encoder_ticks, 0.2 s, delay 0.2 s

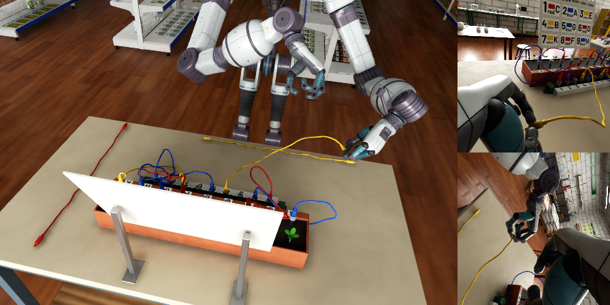R joints 60 11 -53 116 23 -86 -19, 629 164 295, 62 -16 -77, 25 97 0, 12, tips 24 35 133, 26 81 135, 9 54 93. L joints 28 34 4 93 69 -78 9, 677 348 130, -11 -61 -78, -99 12 5, 0, tips 24 -45 132, 28 -70 135, 9 -55 79. Torso joints 553. Base. Camera 1589 101 861, -74 -13 -66, -21 98 4
2726,2171,1440,3369,2315,1073,1833,12,24,35,133,26,81,135,9,54,93,2363,2431,2099,3107,2839,1159,2147,0,24,-45,132,28,-70,135,9,-55,79,553,0,0,2048

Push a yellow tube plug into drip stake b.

2744,2116,1417,3356,2289,1038,1860,12,24,35,133,26,81,135,9,54,93,2366,2384,2145,3076,2976,1124,2174,0,26,-55,127,30,-59,128,9,-55,79,553,0,0,2048
